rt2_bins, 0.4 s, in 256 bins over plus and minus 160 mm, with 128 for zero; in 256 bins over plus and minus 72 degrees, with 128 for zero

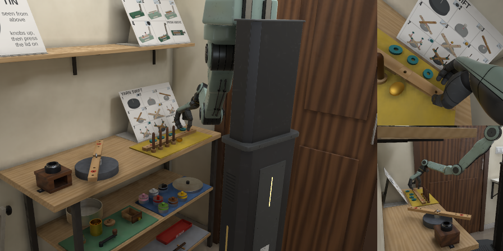R 702 -306 882, 0 0 -100, 97 24 0, 42, tips 19 26 148, 30 86 150, 8 86 150, -13 48 80. Base. Camera -822 855 1504, 75 -59 -30, -61 -79 2

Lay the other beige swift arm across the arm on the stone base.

0 128 128 105 128 128 128 163 128 128 128 128 128 128 128 128 128 128 128 128 128 128 128
